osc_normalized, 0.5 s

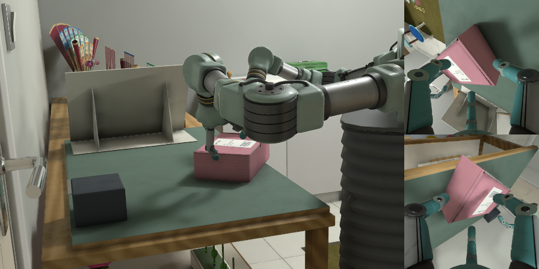R 520 -128 119, 6 67 -74, -3 74 67, 90, tips 0 -54 147, 45 27 146, -45 26 146. L 522 106 127, 2 -59 -81, 13 80 -58, 88, tips 0 53 147, 45 -26 147, -45 -26 147. Base. Camera 151 1325 439, 32 -92 -23, -95 -32 -4

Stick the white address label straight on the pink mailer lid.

[0.003, 0.150, -0.085, -0.007, -0.010, 0.002, -0.24, 0.000, 0.004, 0.000, 0.001, -0.005, 0.000, -0.001, -0.003, 0.000, -0.003, -0.154, -0.099, -0.025, 0.011, 0.022, -0.24, 0.000, -0.009, 0.000, 0.020, -0.010, -0.006, -0.025, -0.009, 0.000, 0.000, 0.000, 0.000]
